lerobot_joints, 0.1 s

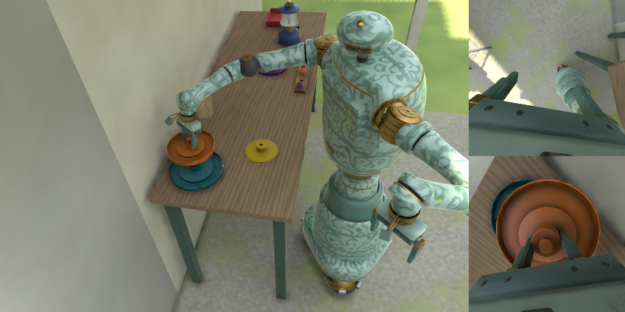R joints 90 22 -94 40 116 -85 18, 674 -263 121, 15 6 -99, 41 -91 1, 50. L joints -66 74 100 112 164 -157 92, 268 546 319, 0 0 -100, 29 -96 0, 110. Torso joints 330. Base. Camera 746 980 1246, -14 -69 -71, -95 30 -10
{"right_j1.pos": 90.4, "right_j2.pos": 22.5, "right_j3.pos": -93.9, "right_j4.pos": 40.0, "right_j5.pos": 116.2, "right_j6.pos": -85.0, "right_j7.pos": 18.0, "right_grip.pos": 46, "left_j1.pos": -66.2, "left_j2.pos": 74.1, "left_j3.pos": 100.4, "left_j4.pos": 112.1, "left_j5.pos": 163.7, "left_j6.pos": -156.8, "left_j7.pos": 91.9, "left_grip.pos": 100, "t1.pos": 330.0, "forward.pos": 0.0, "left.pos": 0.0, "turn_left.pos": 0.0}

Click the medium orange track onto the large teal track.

{"right_j1.pos": 90.3, "right_j2.pos": 21.9, "right_j3.pos": -93.9, "right_j4.pos": 39.9, "right_j5.pos": 116.0, "right_j6.pos": -84.9, "right_j7.pos": 18.5, "right_grip.pos": 37, "left_j1.pos": -66.2, "left_j2.pos": 74.1, "left_j3.pos": 100.4, "left_j4.pos": 112.1, "left_j5.pos": 163.7, "left_j6.pos": -156.8, "left_j7.pos": 91.8, "left_grip.pos": 100, "t1.pos": 330.0, "forward.pos": 0.1, "left.pos": 0.2, "turn_left.pos": 0.0}
